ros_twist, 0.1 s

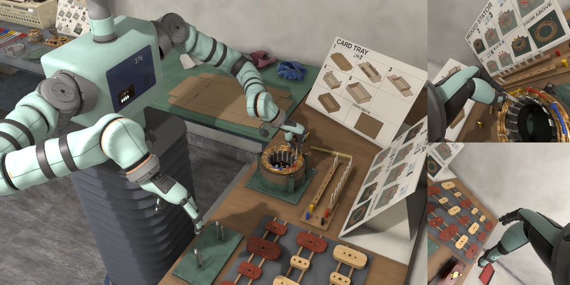R 457 -324 1166, 0 0 -100, 100 0 0, 81, tips 13 -10 103, 18 89 104, 3 90 105. L 485 253 937, 11 6 -99, -86 -49 -13, 0, tips 13 -32 104, 15 -43 106, 5 -37 59. Base. Camera 835 -728 1765, -45 65 -61, 85 52 -7

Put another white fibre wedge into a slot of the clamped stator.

right_twist: {linear: {x: 0.000, y: 0.000, z: 0.000}, angular: {x: 0.00, y: 0.00, z: 0.00}}
right_gripper: {position: 0.081}
right_thumb: {thumb_x: 0.000, thumb_y: 0.000, thumb_z: 0.000}
right_index: {index_x: 0.000, index_y: 0.000, index_z: 0.000}
right_middle: {middle_x: 0.000, middle_y: 0.000, middle_z: 0.000}
left_twist: {linear: {x: 0.001, y: 0.000, z: -0.026}, angular: {x: 0.00, y: 0.00, z: 0.00}}
left_gripper: {position: 0.000}
left_thumb: {thumb_x: 0.000, thumb_y: 0.000, thumb_z: 0.000}
left_index: {index_x: 0.000, index_y: 0.000, index_z: 0.000}
left_middle: {middle_x: 0.000, middle_y: 0.000, middle_z: 0.000}
cmd_vel: {linear: {x: 0.000, y: 0.000}, angular: {z: 0.00}}
